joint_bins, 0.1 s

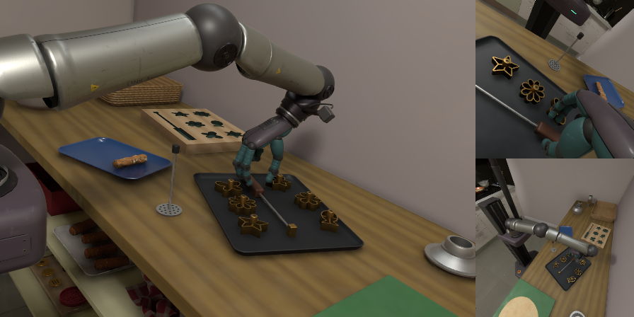R joints 4 75 23 31 -7 106 -152, 635 43 46, 4 -2 -100, -94 35 -5, 35, tips 15 22 124, 24 71 125, 6 72 125, -10 40 66, -22 39 59. Torso joints 700. Base. Camera -29 -574 412, 65 68 -34, 75 -64 15

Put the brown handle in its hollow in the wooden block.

128 129 128 128 128 127 128 71 128 129 128 128 127 128 128 127 128 128 128 128 128 128 128 128 128 128 128
